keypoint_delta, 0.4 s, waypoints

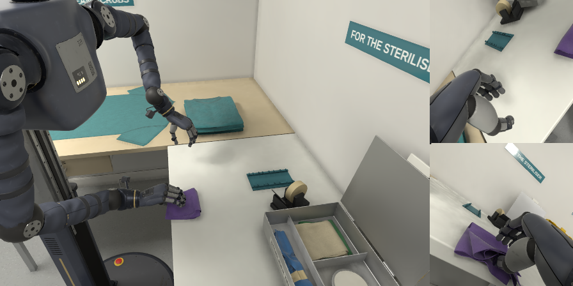R -138 733 720, 70 70 11, 69 -71 10, 24, tips 14 27 125, 21 66 125, 4 66 125, -13 66 122, -28 68 109. L -139 657 983, 0 100 0, -98 0 22, 45, tips 15 -17 124, 21 -77 125, 4 -76 125, -12 -77 121, -28 -80 109. Base. Camera 1611, -1 56 83, 100 1 0

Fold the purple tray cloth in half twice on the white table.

R511503509490511495509493497t503487502i500500500m500500500r500500500l500500500 L501500500504501500495501502t500499500i500500500m500500500r500500500l500500500 B500500500
